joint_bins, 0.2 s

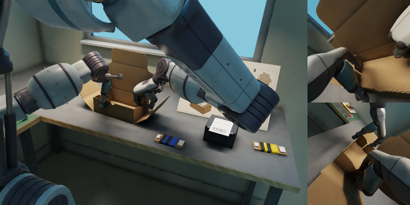R joints 44 38 -58 93 69 -51 -52, 623 -76 36, 22 -2 -98, 9 100 0, 0, tips 24 46 133, 28 64 135, 9 56 77. L joints 15 14 -30 110 -20 -84 47, 591 116 65, 9 12 -99, -94 -31 -12, 103, tips 20 14 152, 30 -88 154, 6 -130 154. Torso joints 567. Base. Camera -349 -413 575, 86 26 -44, 31 -95 5

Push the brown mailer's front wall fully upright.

128 128 128 128 128 128 128 0 128 128 128 128 128 128 128 128 128 132 125 133 118 145 122 119 191 128 128 128 128 128 128 128 128 128 128 128 128 128
